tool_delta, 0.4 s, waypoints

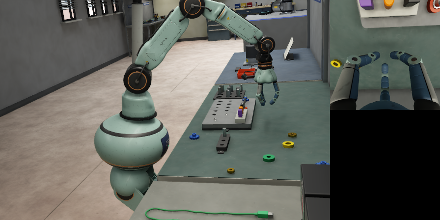R 394 483 1569, -1 100 0, 75 0 66, 28, tips 0 -22 146, 19 11 146, -19 11 146. Base. Camera 572, -3 29 96, 99 11 0

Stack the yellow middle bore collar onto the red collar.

R500500500500500500501t500500500i500500500m500500500 B501491495
